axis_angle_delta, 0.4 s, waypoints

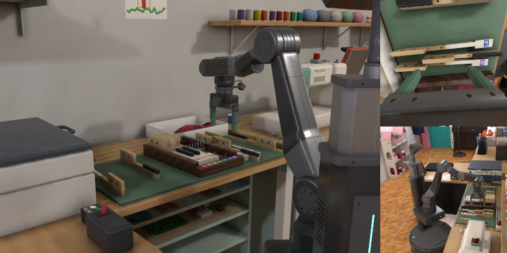R 580 220 112, 0 0 -100, -77 -64 0, 103. Base. Camera -905 351 469, 97 0 -24, 0 -100 0

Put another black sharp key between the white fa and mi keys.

position: 2.0 -15.8 -1.3; rotation: -0.71 0.03 -0.70 0.7
base: 0.0 0.0 0.0
